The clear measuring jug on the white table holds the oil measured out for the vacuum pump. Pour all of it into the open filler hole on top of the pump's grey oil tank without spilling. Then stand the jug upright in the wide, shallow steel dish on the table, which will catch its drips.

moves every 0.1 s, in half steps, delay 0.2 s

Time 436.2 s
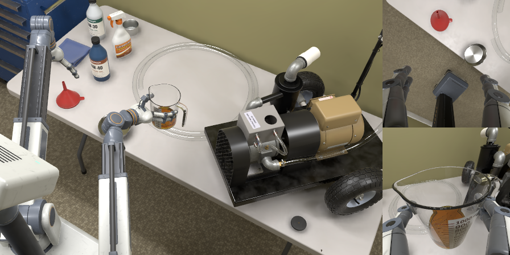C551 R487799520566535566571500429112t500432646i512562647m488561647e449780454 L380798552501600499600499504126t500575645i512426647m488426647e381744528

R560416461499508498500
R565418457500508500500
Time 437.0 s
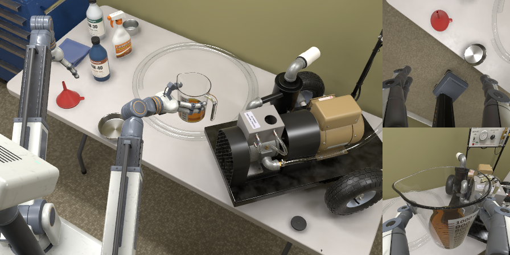C551 R514769504575533558562495422112t500432646i512562647m488561647e467756444 L380798552501600499600499504126t500575645i512426647m488426647e381744528

R587456451482510478500
R589464450480508475500
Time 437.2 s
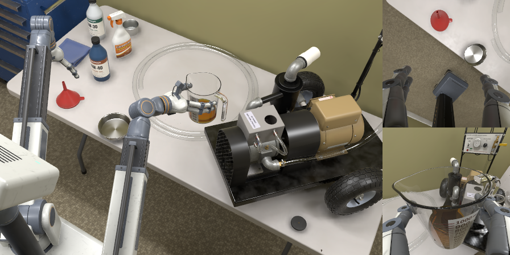C551 R523764499579531553559487421112t500432646i512562647m488561647e472753442 L380798552501600499600499504126t500575645i512426647m488426647e381744528

R591470449479508473500
R592478448476508472500
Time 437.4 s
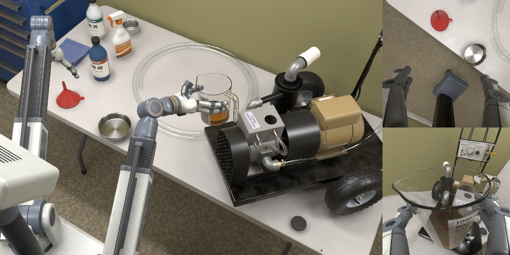C551 R532760494582528549556476420112t500432646i512562647m488561647e478752440 L380798552501600499600499504126t500575645i512426647m488426647e381744528

R593484450474508474500
R594492451474508474500t500532503m500470501
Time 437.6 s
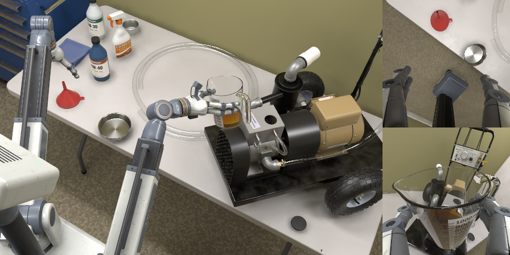C551 R542758489586524545551464422112t500432646i512562647m488560647e484752438 L380798552501600499600499504126t500575645i512426647m488426647e381744528

R596500453477506474500
R597508455479506478500
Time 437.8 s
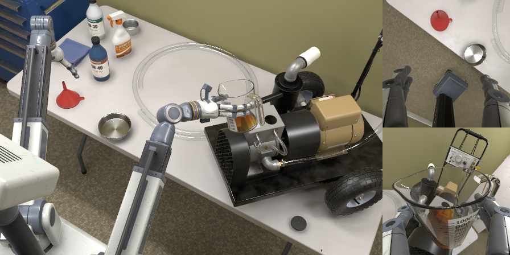C551 R552757484589520540545452424112t500432646i512562647m488560647e490754436 L380798552501600499600499504126t500575645i512426647m488426647e381744528

R597516455480506479500
R592522459482504483500
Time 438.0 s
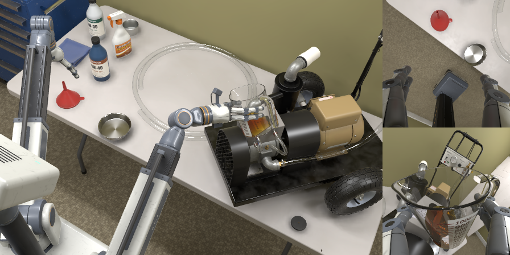C551 R562758479592516537539443428112t500431646i512561647m488560647e497757434 L380798552501600499600499504126t500575645i512426647m488426647e381744528

R587526463487502487500
R576526467492502491500
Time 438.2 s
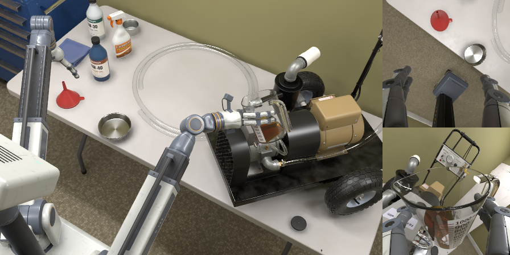C551 R572761475593512535534436431112t500431646i512561647m488560647e504760432 L380798552501600499600499504126t500575645i512426647m488426647e381744528

R563526473494502494500
R547522481
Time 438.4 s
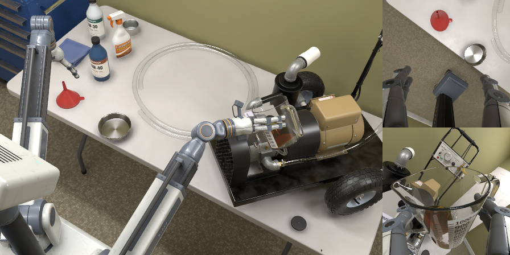C551 R581764472594510534531433433112t500431646i512561647m488560647e510764430 L380798552501600499600499504126t500575645i512426647m488426647e381744528

R533514485499500498500
R515506491
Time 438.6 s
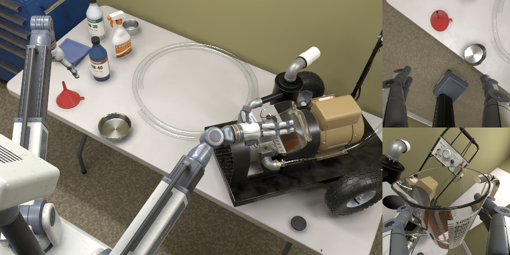C551 R586767470594509533530431434112t500431646i512561647m488560647e515766429 L380798552501600499600499504126t500575645i512426647m488426647e381744528

hold
hold
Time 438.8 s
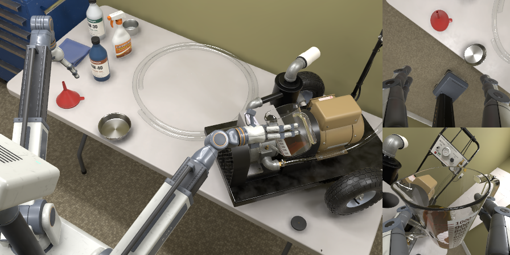C551 R588768469594509533530431434112t500431646i512561647m488560647e516767428 L380798552501600499600499504126t500575645i512426647m488426647e381744528

hold
R499496498
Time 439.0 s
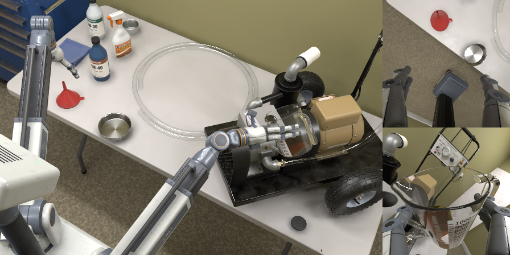C551 R588768469594509533530431434112t500431646i512561647m488560647e516767428 L380798552501600499600499504126t500575645i512426647m488426647e381744528

hold
R496496498
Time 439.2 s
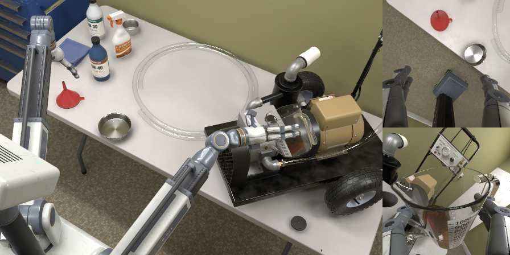C551 R588768469594509533530431434112t500431646i512561647m488560647e516767428 L380798552501600499600499504126t500575645i512426647m488426647e381744528

hold
hold
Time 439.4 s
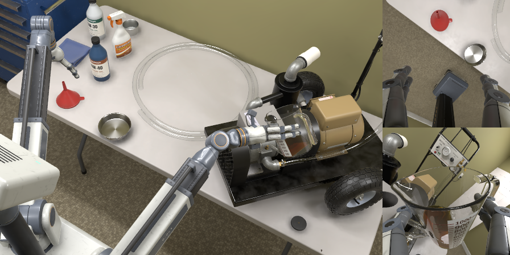C551 R588768469594509533530431434112t500431646i512561647m488560647e516767428 L380798552501600499600499504126t500575645i512426647m488426647e381744528

hold
R503494501494500494500
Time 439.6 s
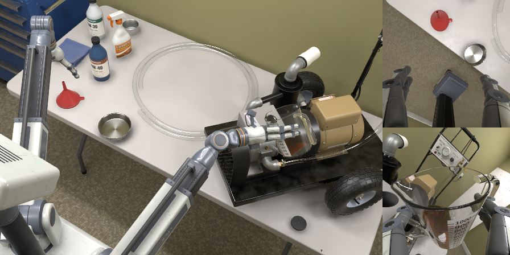C551 R588768469594509533530431434112t500431646i512561647m488560647e516767428 L380798552501600499600499504126t500575645i512426647m488426647e381744528

R505494504489500490500
R509494506488500488500
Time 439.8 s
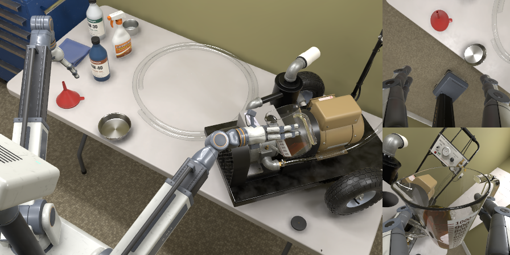C551 R588768469594509533529430435112t500431646i512561647m488560647e516767429 L380798552501600499600499504126t500575645i512426647m488426647e381744528

R512496509489500490500
R516498511488498491500
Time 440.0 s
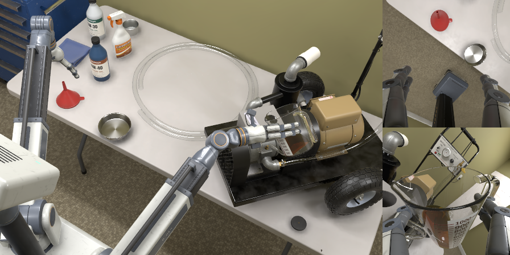C551 R589767470594506533527426438112t500431646i512561647m488560647e517768430 L380798552501600499600499504126t500575645i512426647m488426647e381744528

R517500513487498490500
R517500513488498488500
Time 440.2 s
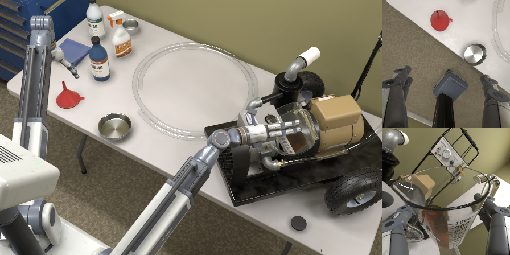C551 R591767472594505533525423441112t500431646i512561647m488560647e519769431 L380798552501600499600499504126t500575645i512426647m488426647e381744528

R515500512488500488500
R512500512488500488500
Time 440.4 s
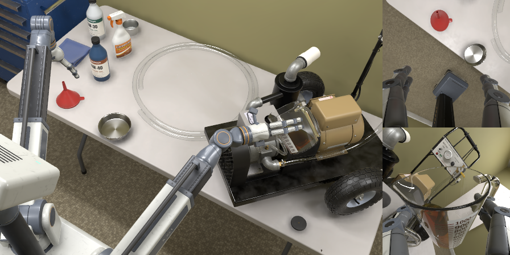C551 R593768474594503534522419445112t500431646i512561647m488560647e520770432 L380798552501600499600499504126t500575645i512426647m488426647e381744528

R508500509489500490500
R505498504489498490500
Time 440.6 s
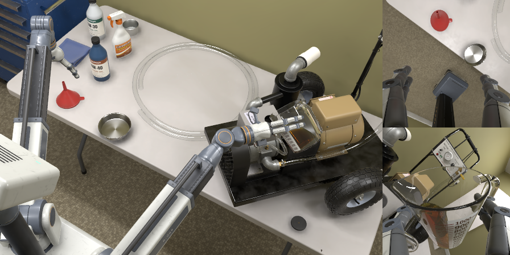C551 R594768475594500533518416448112t500431646i512561647m488559647e522772434 L380798552501600499600499504126t500575645i512426647m488426647e381744528

R501496502489500490500
R498496501490500492500
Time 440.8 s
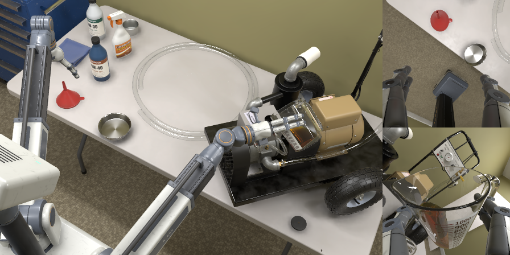C551 R595768476594499534516414452112t500431646i512561647m488559647e522773435 L380798552501600499600499504126t500575645i512426647m488426647e381744528

R496496500494500494500
R496496498495500496500
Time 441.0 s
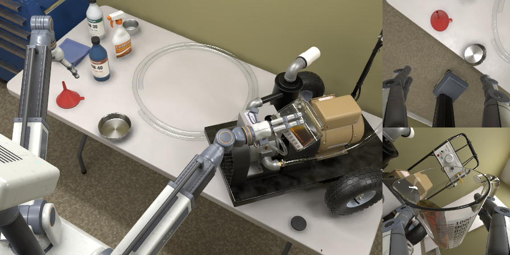C551 R595768476594497534513412455112t500431646i512561647m488559647e522773435 L380798552501600499600499504126t500575645i512426647m488426647e381744528

R499496498497500495500
R499496498497500495500
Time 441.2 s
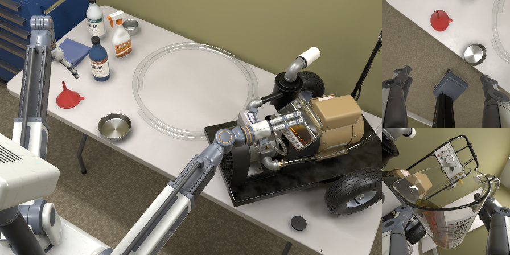C551 R594768476594496534512411456112t500431645i512561647m488559647e522774435 L380798552501600499600499504126t500575645i512426647m488426647e381744528

R499496498495500496500
R496496498495500496500
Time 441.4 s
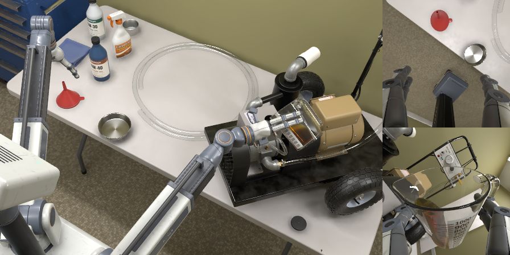C551 R594768477594495534511410457112t500431645i512561647m488559647e522774435 L380798552501600499600499504126t500575645i512426647m488426647e381744528

R497496499495500496500
R497496499495500496500
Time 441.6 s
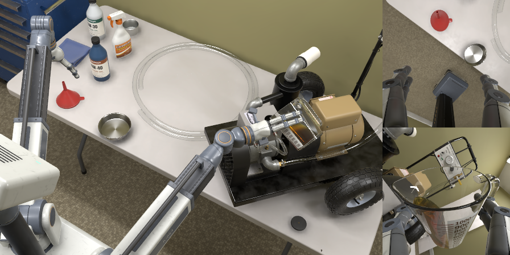C551 R594768477594495534510409459112t500431645i512561647m488559647e522774435 L380798552501600499600499504126t500575645i512426647m488426647e381744528

R499496498495500496500
R497496499497500495500
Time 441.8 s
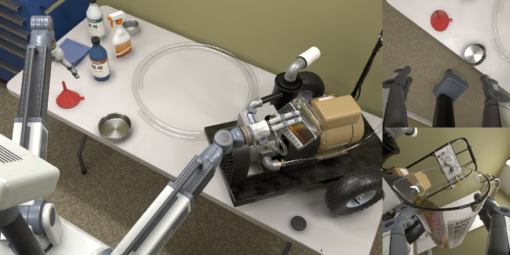C551 R594768477594494534508408461112t500431645i512561647m488559647e522775435 L380798552501600499600499504126t500575645i512426647m488426647e381744528

R497494499497500495500
R497494499494500494500
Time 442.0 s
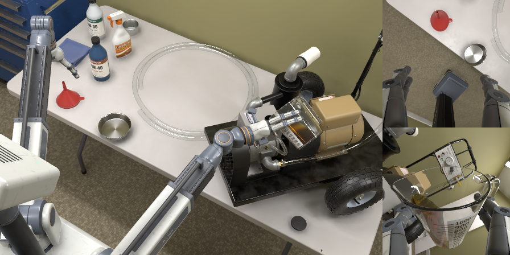C551 R594768477594493534507408462112t500431645i512561647m488559647e522775435 L380798552501600499600499504126t500575645i512426647m488426647e381744528

hold
R499494498497500495500
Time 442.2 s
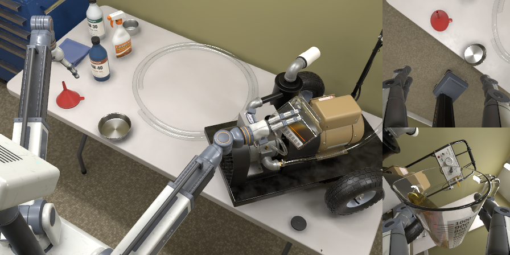C551 R594768477594492534505407463112t500431645i512561647m488559647e522776436 L380798552501600499600499504126t500575645i512426647m488426647e381744528

R497494499497500495500
R497494499495500496500
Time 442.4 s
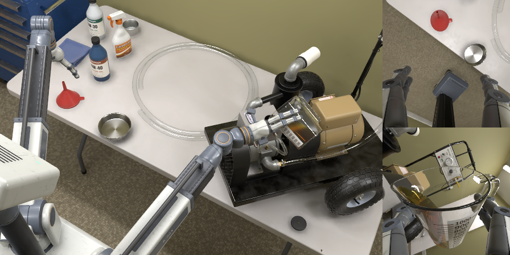C551 R594768477594491534504407465112t500431645i512561647m488559647e522776436 L380798552501600499600499504126t500575645i512426647m488426647e381744528

R496494498495500496500
R496494498495500496500
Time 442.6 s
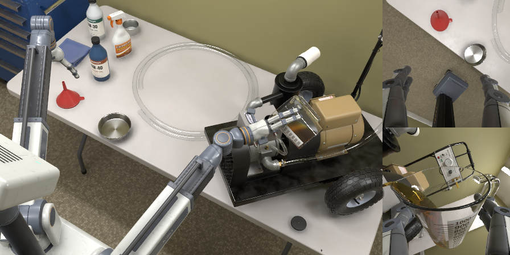C551 R594768478593490534503406466112t500431645i512561647m488559647e522776436 L380798552501600499600499504126t500575645i512426647m488426647e381744528

R497494499495500496500
R497494499495500496500
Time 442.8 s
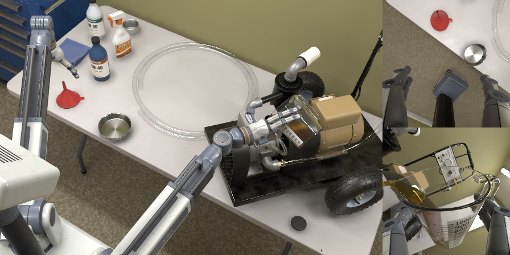C551 R593768478593490535502405468112t500431645i512561647m488559647e522776436 L380798552501600499600499504126t500575645i512426647m488426647e381744528

R497494499497500495500
R497496499497500495500
